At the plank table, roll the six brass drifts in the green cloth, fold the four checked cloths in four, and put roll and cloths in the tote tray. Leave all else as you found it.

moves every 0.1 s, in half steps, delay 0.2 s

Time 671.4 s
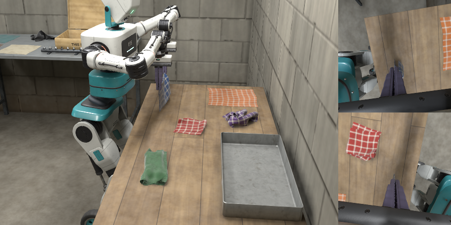C525 R487685726500600500400500510003e467633656 L493685790500600500600500490002e504615865

hold
R510504499501500506500 L508504499501500506500
R518508498499500510500 L518510498501500510500
R522520497499500512500 L524520499501498512500
R522528497501500512500 L524528499501498512500
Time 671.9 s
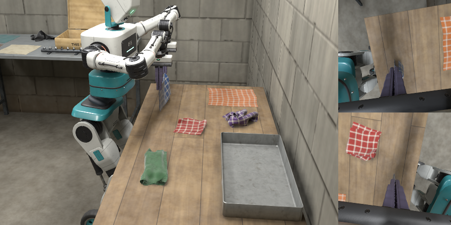C525 R488685726499600500400499510003e467633656 L494685790498600500600502490002e504616865

R524534497501500510500 L524534499501500510500
R524536497501500510500e507514507 L524534499501500510500
R526534497501500510500 L526534499501500510500
R528532497501498508500 L528534497501500508500
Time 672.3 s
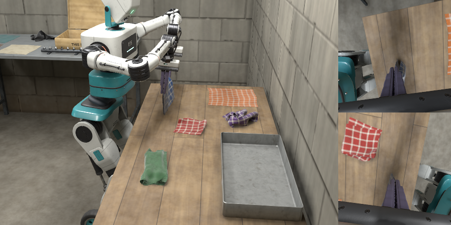C525 R492690726490600501401490510003e469637658 L498690790490600501599510491002e506621864

R530532497501498508500 L530532497501500508500
R530530497501500508500 L530528499501500508500e509510489
R532528498499500508500 L530528499501500508500e509506487
R532528498499500508500 L530528499501500510500e510512485
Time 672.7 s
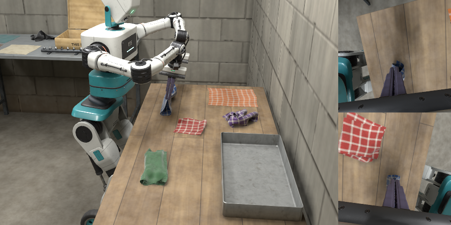C525 R499698725482598502402482509003e471641661 L505698789482598502598518491002e508625862

R532528496501500508500 L532528498501500510500
R532528496501500508500 L532528496501500508500
R532528496501500508500 L532528496501500508500
R532528496501500508500 L534528498501500508500
